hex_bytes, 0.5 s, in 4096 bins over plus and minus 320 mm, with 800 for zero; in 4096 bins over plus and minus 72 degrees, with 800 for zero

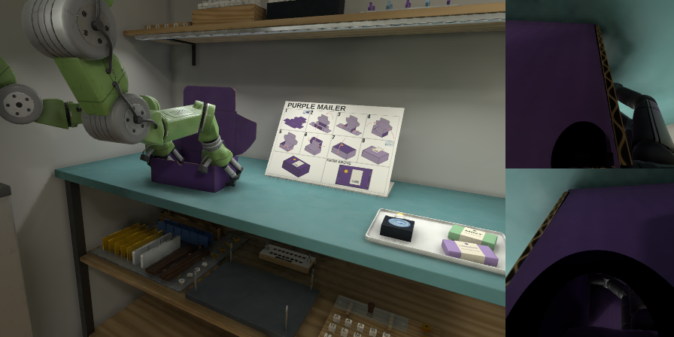R -77 312 1012, 25 88 40, -90 6 43, 5, tips 16 -17 131, 18 4 126, -18 4 130, -18 -17 130. L -285 303 1095, 15 89 44, -93 -3 37, 5, tips 18 10 129, 18 -11 126, -18 -11 127, -18 10 130. Base. Camera 320, 1 25 97, 100 -3 0

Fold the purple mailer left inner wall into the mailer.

8048027F8800800800FFF8008008008008008008008008008008008008317FE84D800800800FFF80080080080080080080080B7E9800800800800800800
